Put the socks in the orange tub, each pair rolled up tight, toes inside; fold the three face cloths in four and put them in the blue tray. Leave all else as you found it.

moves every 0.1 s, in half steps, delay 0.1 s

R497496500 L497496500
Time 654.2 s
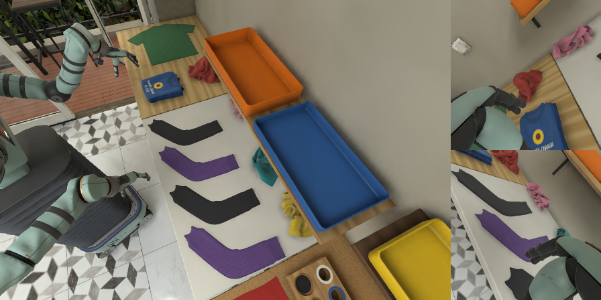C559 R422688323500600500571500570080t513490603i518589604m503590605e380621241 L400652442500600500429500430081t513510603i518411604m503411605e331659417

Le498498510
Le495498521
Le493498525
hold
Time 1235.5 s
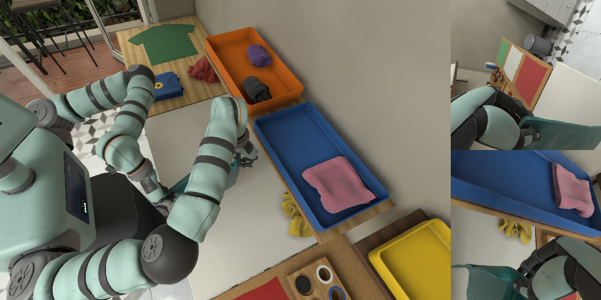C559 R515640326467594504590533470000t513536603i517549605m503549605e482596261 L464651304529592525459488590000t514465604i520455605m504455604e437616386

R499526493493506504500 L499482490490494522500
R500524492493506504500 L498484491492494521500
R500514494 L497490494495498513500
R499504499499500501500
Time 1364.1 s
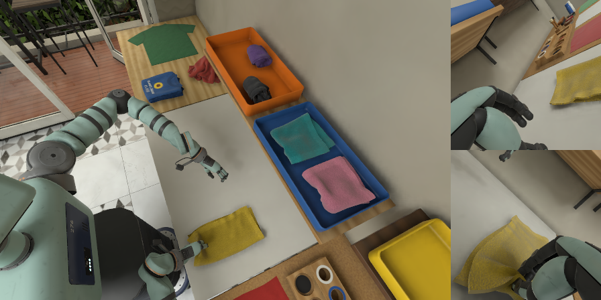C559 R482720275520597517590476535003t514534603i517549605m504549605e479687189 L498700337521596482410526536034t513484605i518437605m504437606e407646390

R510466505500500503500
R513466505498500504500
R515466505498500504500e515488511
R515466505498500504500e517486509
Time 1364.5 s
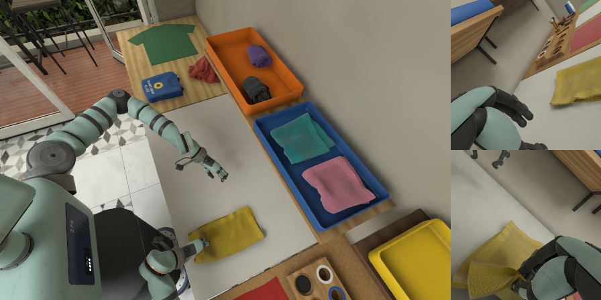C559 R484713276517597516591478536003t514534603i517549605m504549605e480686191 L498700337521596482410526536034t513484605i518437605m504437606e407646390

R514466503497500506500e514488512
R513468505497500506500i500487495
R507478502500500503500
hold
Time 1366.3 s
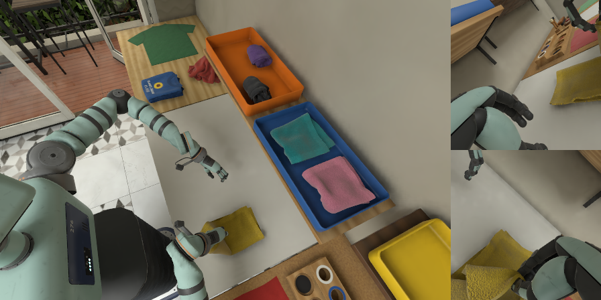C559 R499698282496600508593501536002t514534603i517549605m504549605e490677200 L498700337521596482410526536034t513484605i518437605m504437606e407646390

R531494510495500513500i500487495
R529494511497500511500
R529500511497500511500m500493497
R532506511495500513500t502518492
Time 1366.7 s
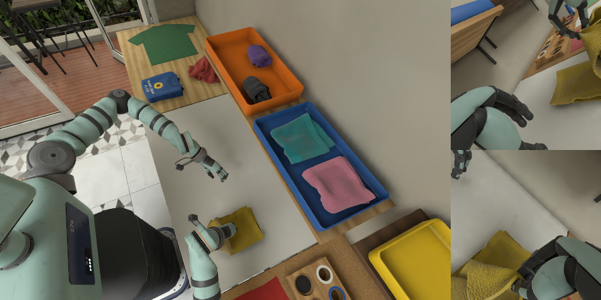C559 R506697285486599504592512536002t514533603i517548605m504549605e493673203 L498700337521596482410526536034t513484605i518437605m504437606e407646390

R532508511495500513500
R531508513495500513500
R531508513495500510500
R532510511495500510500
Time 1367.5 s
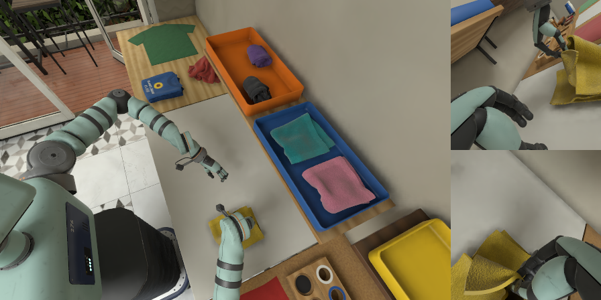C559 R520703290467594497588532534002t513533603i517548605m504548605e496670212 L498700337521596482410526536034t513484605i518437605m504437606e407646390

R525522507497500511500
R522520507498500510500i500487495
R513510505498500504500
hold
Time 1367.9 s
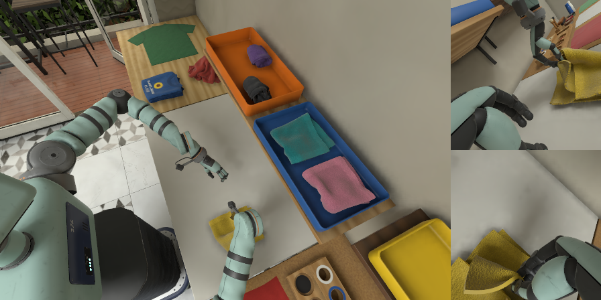C559 R525708292459591494585540533002t513533603i517547605m504548605e496669218 L498700337521596482410526536034t513484605i518437605m504437606e407646390

R497496497500500500500
hold
R500498497
hold
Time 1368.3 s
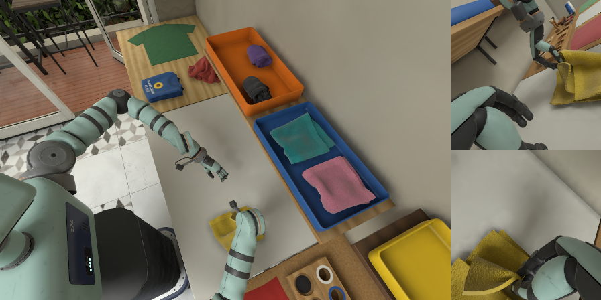C559 R525709293459591493585541533002t513533604i517547605m504548605e496669218 L498700337521596482410526536034t513484605i518437605m504437606e407646390

hold
R507508502498500504500
R514520503497500506500
R517524506495500507500
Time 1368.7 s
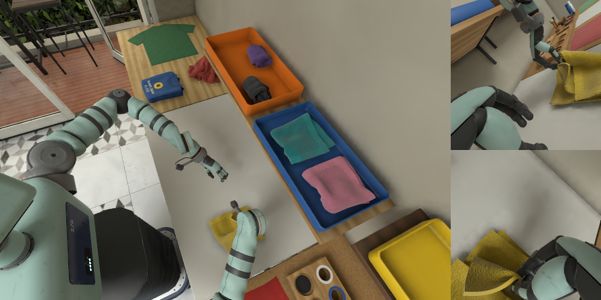C559 R526710293457590493584542533002t513533604i517547605m504548605e496669220 L498700337521596482410526536034t513484605i518437605m504437606e407646390

R517524506497500508500
R514524503
R511522503500500503500t502520492
R510522502498500504500
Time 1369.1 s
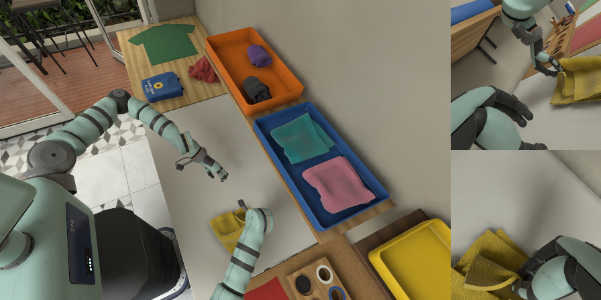C559 R530716294453588491582548532002t513532604i517547605m504548604e495669225 L498700337521596482410526536034t513484605i518437605m504437606e407646390

R508520500
R504510502t502520491m500493497
R500502500500500500500i500487494
hold
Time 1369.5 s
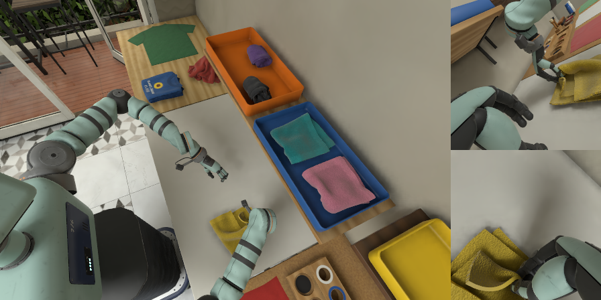C559 R532721295451586490581550532002t513533604i517547605m503548605e494668229 L498700337521596482410526536034t513484605i518437605m504437606e407646390

R497496497
hold
R496496501
R494496505
R494496508500498500500
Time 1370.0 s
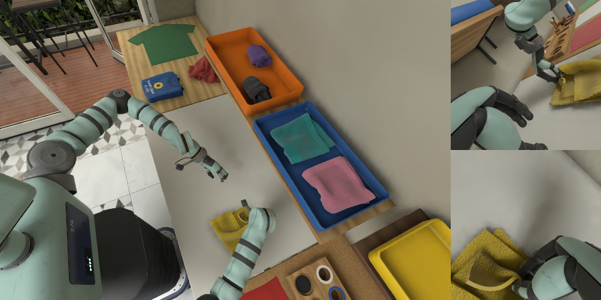C559 R532721296451586490581550532002t514533604i517547605m503548605e494668229 L498700337521596482410526536034t513484605i518437605m504437606e407646390

R492496510
R491496508500498500500
R493494507500498500500
R494494508500498500500
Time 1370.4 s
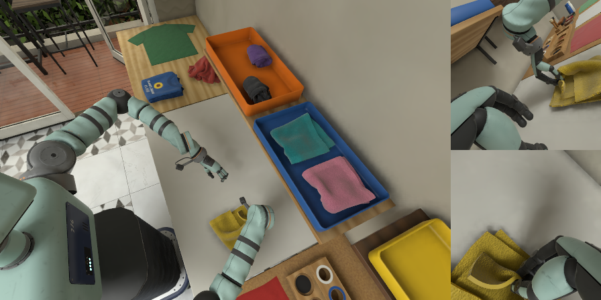C559 R530721298451586489580550533002t514533604i517547605m503548605e494668231 L498700337521596482410526536034t513484605i518437605m504437606e407646390

R494496508501498499500
R496496504t501515494i500490496m501495498
R497494500502500496500t500504499i500498499m501500500
R499494499503500494500t499496500i501503500m500503500
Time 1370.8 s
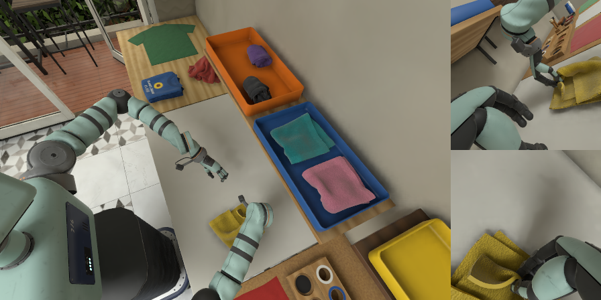C559 R530720300452587489580549534002t514533604i517548605m503548605e493668232 L498700337521596482410526536034t513484605i518437605m504437606e407646390

R499494496503500494500t499495500m500503500
R499494496503500494500t499492500i501506500m500506500
R500494497503500494500t499494500i500503500m500503500
R499494499502500496500t500494500i500506500m500505500
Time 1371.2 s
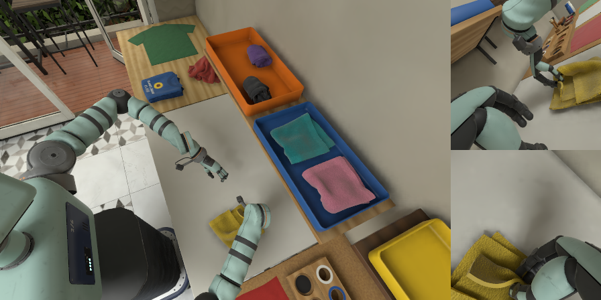C559 R530720300456589491582545535013t513527604i518552605m504553605e493669230 L498700337521596482410526536034t513484605i518437605m504437606e407646390

R499494499502500496500
R504496502503500492500t500498500i500503500
R510496505503500492500
R513496505503500492500
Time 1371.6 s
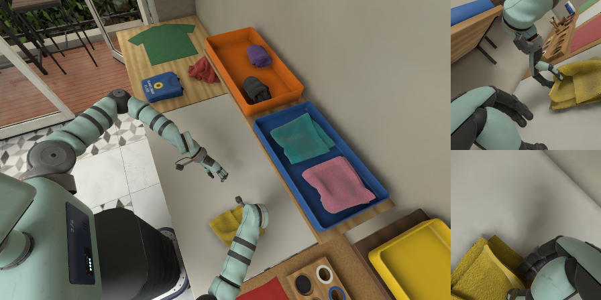C559 R531719300460591492584540536021t513522604i518557605m504556605e493669229 L498700337521596482410526536034t513484605i518437605m504437606e407646390

R513496505503500492500
R511496506505500490500
R511496506505500490500
R513496505505500490500
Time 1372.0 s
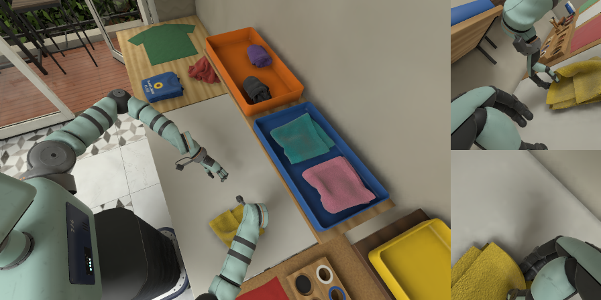C559 R535719302466594495587534537022t513522604i518557605m504556605e494669230 L498700337521596482410526536034t513484605i518437605m504437606e407646390

R513494505505500490500
R513492505505500490500
R514492506505500490500
R514494506505500490500
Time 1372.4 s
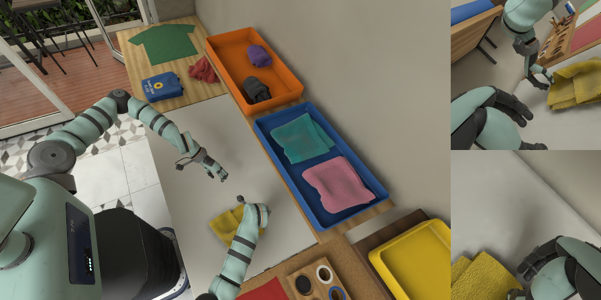C559 R538719304473596497589526538022t513522604i518557605m504556605e494669230 L498700337521596482410526536034t513484605i518437605m504437606e407646390

R513492505505500490500t500499500m500501500
R508484503505500490500
R504478502505500490500i500501500m500501500
R503474500505500490500t500499500m500501500
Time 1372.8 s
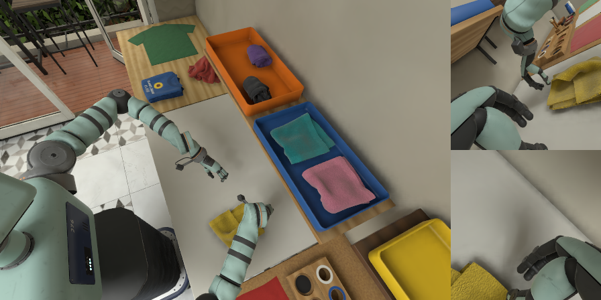C559 R541717306480598501590519538023t513522604i518557605m504557605e494668230 L498700337521596482410526536034t513484605i518437605m504437606e407646390

R503474500505500490500t500498500i500502500m500501500
R504474499505500490500m500501500
R503476500505500490500t500499500
R501484499
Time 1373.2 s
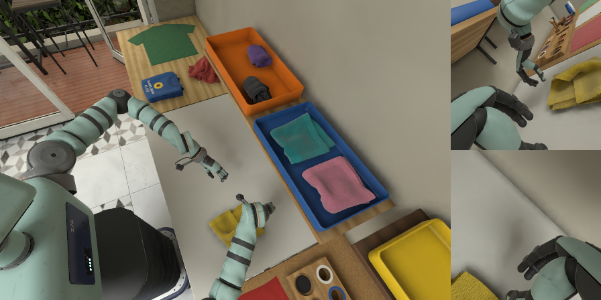C559 R542712306487599504592511539026t513520604i518559605m504558605e495668227 L498700337521596482410526536034t513484605i518437605m504437606e407646390

hold
hold
hold
R486494502496486501500 L490502501
R474492507493474504500 L483506505499500499500
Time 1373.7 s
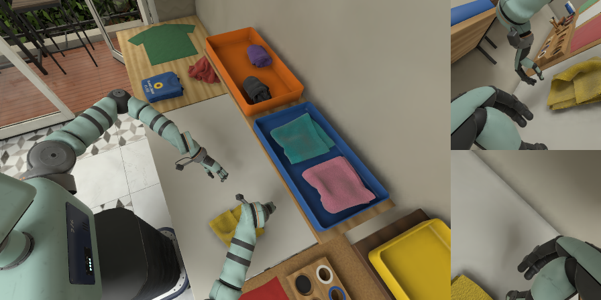C559 R542711306488599504591509540026t513520604i518559605m504558605e495668227 L498700337521596482410526536034t513484605i518437605m504437606e407646390

R471490507491470505500 L481506506499500496500
R471490507490468504500 L481506506
R471492507490468504500 L481508506500500497500
R471492507491470505500t500499500m500501500 L481508506499500496500
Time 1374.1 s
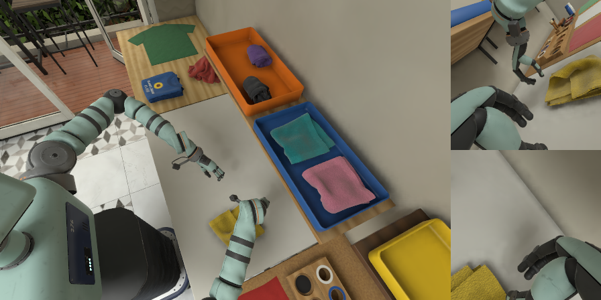C559 R536709308486599493579515559026t513520604i518559605m504558605e495667228 L494702339523596482411528536034t513484605i518437605m504437606e403647391

R471490507491470505500 L481508506
R469490507491468505500 L481506506499500499500
R469492507490468507500 L481506506499500499500
R470492509488470505500i500501500 L483506505499500496500
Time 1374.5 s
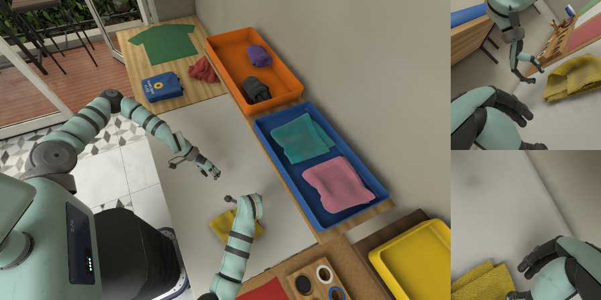C559 R530708310485597483562523575027t512519604i518559605m503559605e495665230 L491704341525595481411530535034t513484605i518437605m504437606e398648392

R471490507490470504500 L481508506
R471492507491470505500 L481508506500500497500
R471500504490472504500 L483506505500500497500
R472508502489474502500 L483504505497500497500
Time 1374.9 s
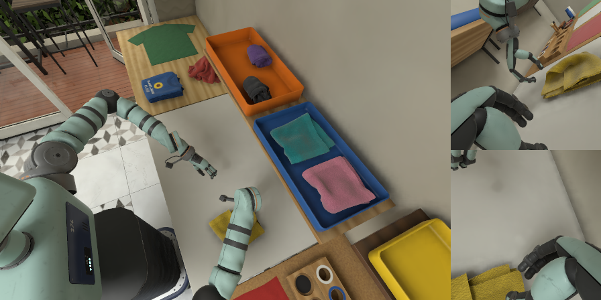C559 R524707312486595472543531585028t512519604i518560605m503559605e495663234 L487706343527594480412533535034t513484605i518437605m504437606e394649393

R470510500489474502500 L489502502499500499500
R470510500489474502500
R472510502489474502500
R470512500489474502500
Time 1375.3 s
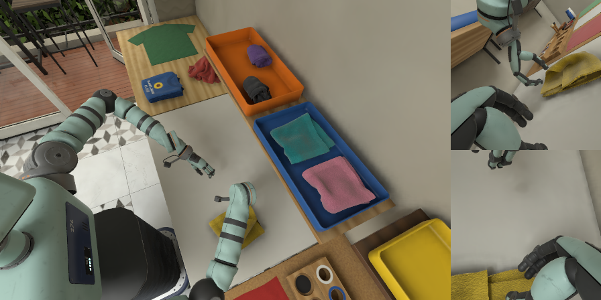C559 R518710312492592461525540588028t512519604i518560605m503559605e494663238 L485707344528594479413534535034t513484605i518437605m504437606e392649393

R470512500490474501500
R470510500490474501500
R470510500489474502500
R470512500489474502500
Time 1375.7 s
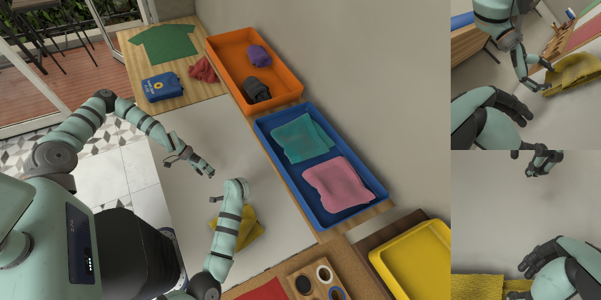C559 R512713312499588453506547588028t512519604i518560605m503559605e492664242 L485707344528594479413534535034t513484605i518437605m504437606e392649393

R470512500489474502500
R473512500489476502500
R483512496493484501500
R495512491
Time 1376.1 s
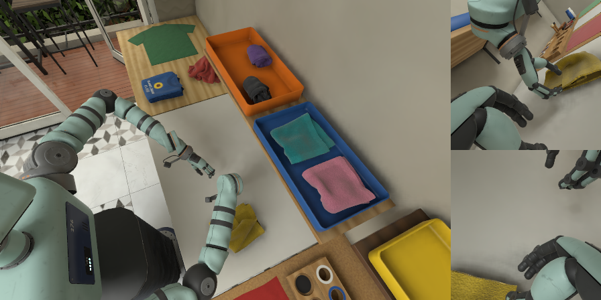C559 R507717313507584446489555583028t512519604i518560605m503559605e489664247 L485707344528594479413534535034t513484605i518437605m504437606e392649393

R499512487
R501512486
R502512487
R502512490
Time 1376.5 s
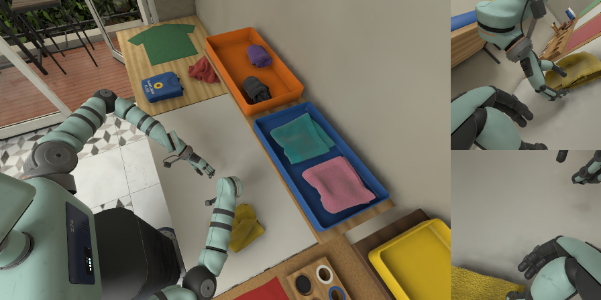C559 R507720311508584446488555583028t512519604i518560605m503559605e488666246 L486707344528594479413534535034t513484605i518437605m504437606e392649393

hold
R499500496
hold
hold
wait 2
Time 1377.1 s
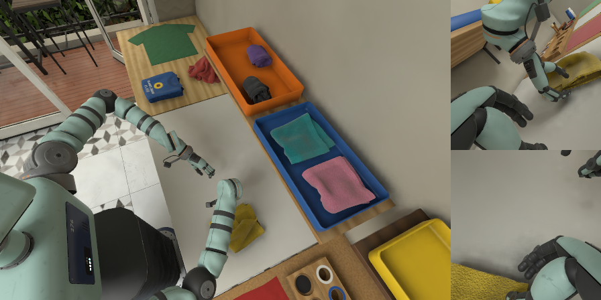C559 R507722310508584446488555583028t512519604i518560605m503559605e488667245 L485707344528594479413534535034t513484605i518437605m504437606e392649393

hold
R499494496 L500498494
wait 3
R497500494
R498502491
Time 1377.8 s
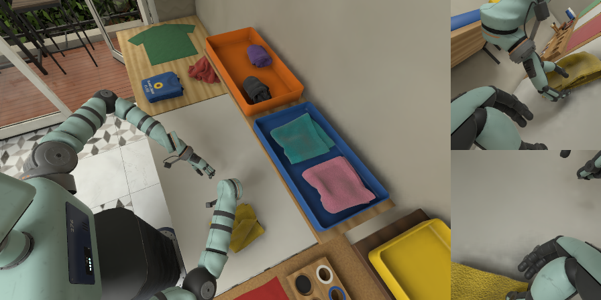C559 R507721310508584446488555583028t512519604i518560605m503559605e488667245 L486707344528594479413534535034t513484605i518437605m504437606e392649393

R498502489
R499498487
R502496487
R501496489
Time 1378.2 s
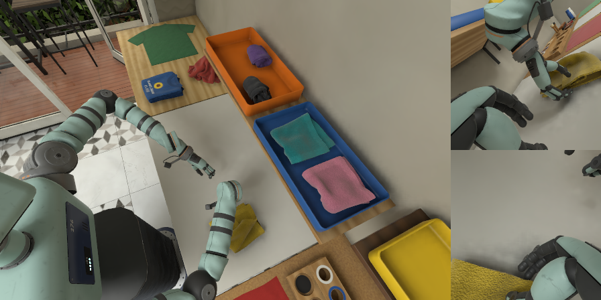C559 R507722308508584446488555583028t512519604i518560605m503559605e489668243 L486707344528594479413534535034t513484605i518437605m504437606e392649393

R499494490 L499496499
R499490493
R499488496
R499488496
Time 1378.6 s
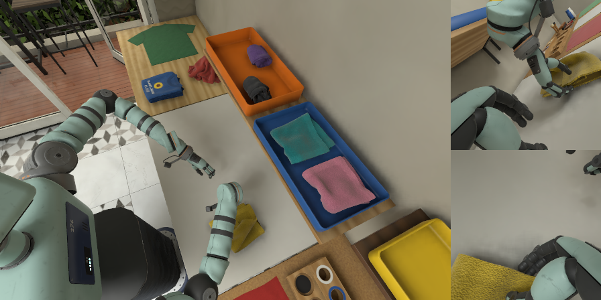C559 R507722307508584446488555583028t512519604i518560605m503559605e490668241 L486707344528594479413534535034t513484605i518437605m504437606e392649393

R499490496
R499490496
R500490492
R502490487
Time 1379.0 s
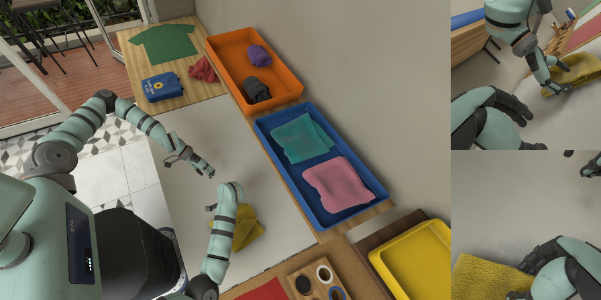C559 R507720306508584446488555583028t512519604i518560605m503559605e490668240 L486707344528594479413534535034t513484605i518437605m504437606e392649393

R503490486
R504492483
R502494485
R501494486
